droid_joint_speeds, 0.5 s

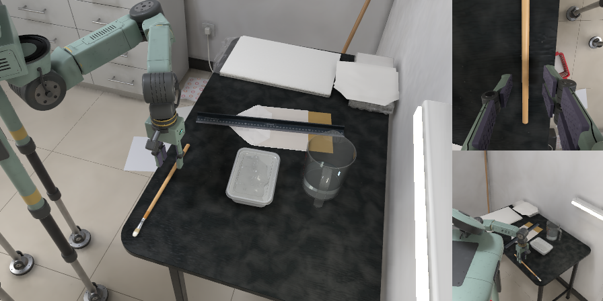R joints -20 98 80 129 78 93 26, 478 -262 48, 0 0 -100, -69 73 0, 42. Torso joints 534. Camera 296 -942 828, 31 60 -73, 89 -46 1

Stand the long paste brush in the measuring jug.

[-0.01, -0.06, 0.14, 0.02, 0.14, -0.07, 0.00, 0.65, 0.000]
